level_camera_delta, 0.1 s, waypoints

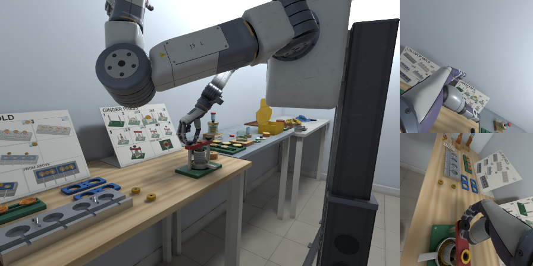R -38 221 956, 0 100 -1, -91 0 -42, 22, tips 15 28 124, 24 63 125, 6 66 125, -10 41 62, -21 39 56. L -218 -238 817, 17 34 92, 98 -9 -15, 96, tips 15 12 123, 21 -106 124, 4 -106 125, -13 -107 122, -28 -104 102. Base. Camera 368, 0 19 98, 100 -1 0

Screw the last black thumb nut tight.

R498500501500500500485t501519494i498490496m500493497r500500499l501500499 L499501500 B500500500
